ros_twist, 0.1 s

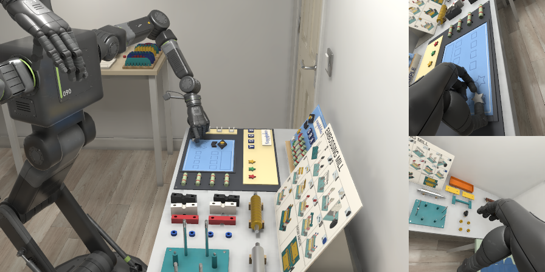R 425 -407 549, -1 0 -100, 100 0 -1, 96, tips 15 -12 123, 21 106 124, 4 106 125, -13 107 122, -28 104 102. L 296 376 5, 0 0 -100, -69 73 0, 10, tips 18 -29 107, 18 -65 108, 6 -45 63, -10 -43 56, -22 -42 51. Base. Camera 1080 -1048 818, -42 80 -44, 89 45 -2

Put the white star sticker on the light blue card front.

right_twist: {linear: {x: 0.000, y: 0.000, z: 0.000}, angular: {x: 0.00, y: 0.00, z: 0.00}}
right_gripper: {position: 0.096}
right_thumb: {thumb_x: 0.000, thumb_y: 0.000, thumb_z: 0.000}
right_index: {index_x: 0.000, index_y: 0.000, index_z: 0.000}
right_middle: {middle_x: 0.000, middle_y: 0.000, middle_z: 0.000}
right_ring: {ring_x: 0.000, ring_y: 0.000, ring_z: 0.000}
right_little: {little_x: 0.000, little_y: 0.000, little_z: 0.000}
left_twist: {linear: {x: -0.003, y: -0.001, z: -0.014}, angular: {x: 0.00, y: 0.04, z: -0.01}}
left_gripper: {position: 0.000}
left_thumb: {thumb_x: 0.000, thumb_y: 0.000, thumb_z: 0.000}
left_index: {index_x: 0.000, index_y: 0.000, index_z: 0.000}
left_middle: {middle_x: 0.000, middle_y: 0.000, middle_z: 0.000}
left_ring: {ring_x: 0.000, ring_y: 0.000, ring_z: 0.000}
left_little: {little_x: 0.000, little_y: 0.000, little_z: 0.000}
cmd_vel: {linear: {x: 0.000, y: 0.000}, angular: {z: 0.00}}
